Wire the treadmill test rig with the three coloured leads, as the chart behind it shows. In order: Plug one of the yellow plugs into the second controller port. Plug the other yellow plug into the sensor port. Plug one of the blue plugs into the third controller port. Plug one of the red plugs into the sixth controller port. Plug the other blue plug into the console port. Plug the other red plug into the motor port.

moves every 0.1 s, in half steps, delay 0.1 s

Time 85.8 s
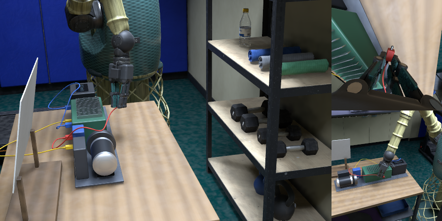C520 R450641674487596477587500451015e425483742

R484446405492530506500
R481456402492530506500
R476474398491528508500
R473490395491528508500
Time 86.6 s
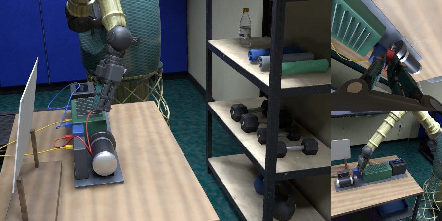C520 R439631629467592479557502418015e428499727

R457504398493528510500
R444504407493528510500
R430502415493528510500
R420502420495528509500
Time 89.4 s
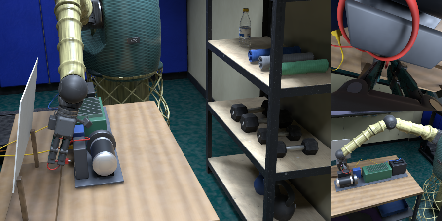C520 R410660594473596496519501402015e409541697

R515510507503500484500
R513506504502500486500
R513504504502500488500
R511504504501500492500
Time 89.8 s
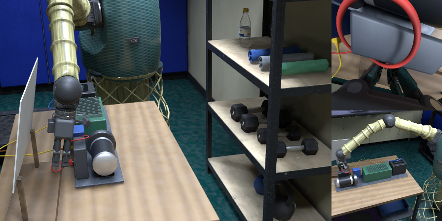C520 R412661595483599497518500402015e403542697

R510502503502498494500
hold
hold
R509500505500500500500
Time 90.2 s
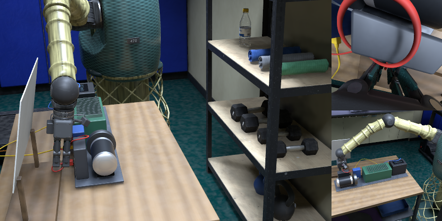C520 R412661595485599498519501402015e401542697

R511500506
R515500505
R517500505
R519500506
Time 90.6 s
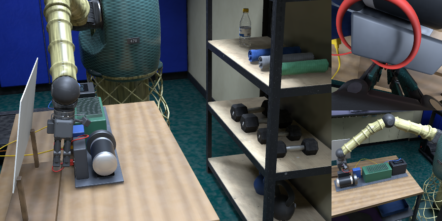C520 R412661595485599498518500402015e402542697

R519500506
hold
hold
R510500503
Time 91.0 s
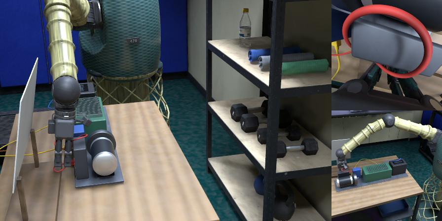C520 R413661595486599498519500402015e402541697

R505500504
R501500503
R499500502
hold
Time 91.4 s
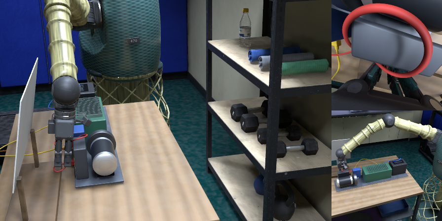C520 R413662595486599498519500402015e402542697

hold
R501500503499500502510
hold
hold
hold
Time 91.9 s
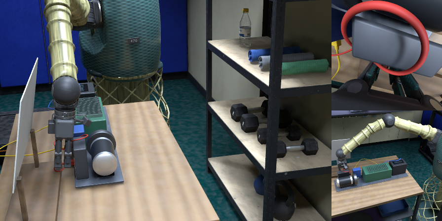C520 R413662595486599497519500402025e402541697

R500498500
R500496500501500504500
R498488499499500508500
R496480499498500514500
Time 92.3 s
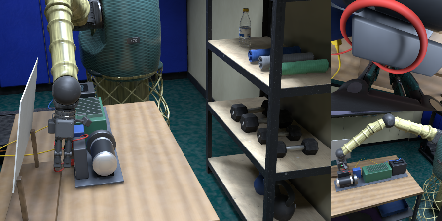C520 R413661595483598498519501402025e403541697

R492468499496500520500
R492458499495500522500
R496448499496500518500
R502438501498500514500
